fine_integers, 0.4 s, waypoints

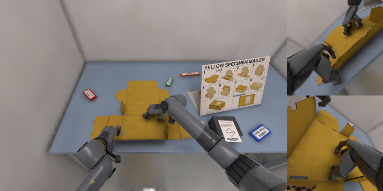R 540 -57 782, 0 0 -100, 33 94 0, 25, tips 17 17 107, 27 74 108, 6 44 75, -13 41 67. L 391 141 837, 11 -2 -99, -98 15 -11, 25, tips 17 -18 107, 27 -75 109, 6 -44 75, -13 -40 67. Base. Head 0 50. Camera 127 0 1493, 64 0 -77, 0 -100 0
53981,-5664,78188,-5231,-30973,45,2519,1704,1735,10749,2651,7446,10848,560,4361,7464,-1314,4061,6674,39148,14135,83666,-19956,23350,-1331,2500,1720,-1798,10744,2655,-7511,10937,560,-4386,7485,-1309,-4011,6669,0,0,0,11,8725

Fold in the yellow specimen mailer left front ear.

53919,-5695,77667,-5243,-30992,69,2563,1728,1768,10743,2654,7473,10933,560,4360,7454,-1315,4059,6706,39089,14196,83550,-19943,23344,-1285,2535,1727,-1797,10737,2654,-7591,11012,560,-4385,7518,-1306,-3983,6610,0,0,3,5,8725
